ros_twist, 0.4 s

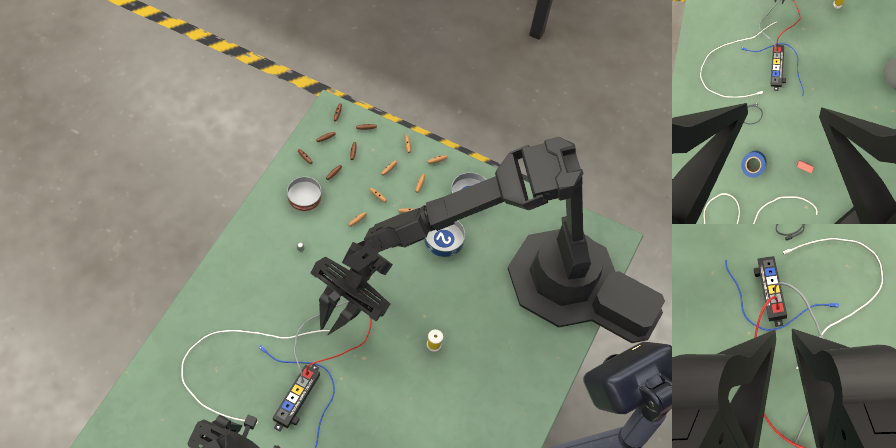R 365 -93 97, 10 61 -78, 99 -8 6, 14. L 319 186 226, 7 -52 -85, -100 -8 -4, 66. Camera -81 549 1842, 28 -41 -87, -84 -55 0

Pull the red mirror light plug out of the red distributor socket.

right_twist: {linear: {x: 0.006, y: 0.086, z: -0.078}, angular: {x: 0.04, y: -0.01, z: 0.40}}
right_gripper: {position: 0.014}
left_twist: {linear: {x: 0.000, y: 0.000, z: 0.000}, angular: {x: 0.00, y: 0.00, z: 0.00}}
left_gripper: {position: 0.066}
